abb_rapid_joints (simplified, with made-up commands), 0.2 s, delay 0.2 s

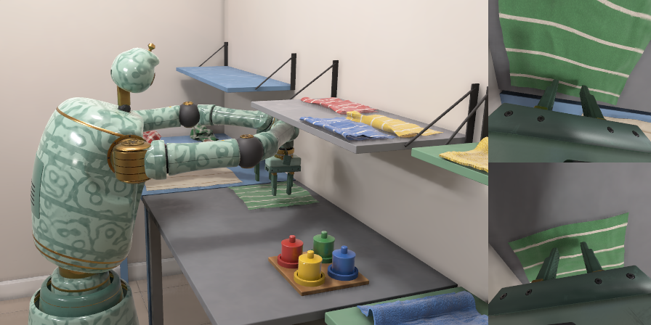R joints 111 12 -90 60 -123 110 108, 661 -79 825, -2 2 -100, -99 10 2, 42. L joints 113 12 -96 56 130 -106 -18, 677 97 824, 0 -1 -100, -100 9 0, 42. Torso joints 144. Base. Camera -147 -1678 1408, 37 89 -26, 92 -38 1
T_ROB_R: MoveAbsJ [110.9,11.8,-90.4,59.6,-122.7,110.4,107.8], v10, fine, tool0;
T_ROB_R: g_MoveTo 41.6;
T_ROB_L: MoveAbsJ [113.3,11.8,-95.8,55.8,130.1,-106.3,-17.7], v10, fine, tool0;
T_ROB_L: g_MoveTo 41.7;
Set_torso [143.7];
Set_base [0.0,0.0,0.0];

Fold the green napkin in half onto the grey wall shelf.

T_ROB_R: MoveAbsJ [110.8,11.4,-90.4,58.4,-122.5,110.2,107.0], v30, fine, tool0;
T_ROB_L: MoveAbsJ [113.1,11.3,-95.6,54.6,130.3,-106.6,-18.3], v30, fine, tool0;
Set_base [0.1,0.1,0.0];
